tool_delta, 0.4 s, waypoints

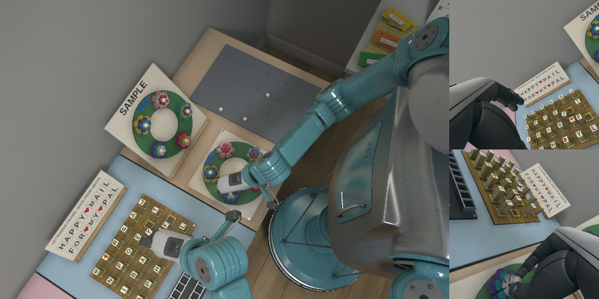R -3 1039 244, 0 100 0, -100 0 0, 2, tips 15 35 124, 16 60 125, 6 44 71. L -116 789 68, 0 100 0, 97 0 -25, 96, tips 15 12 123, 21 -106 124, 4 -106 125. Base. Camera 1092, -2 94 34, 100 2 0

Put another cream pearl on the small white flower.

R499499506500500500499t500503499i500498499m500500500 L500500500
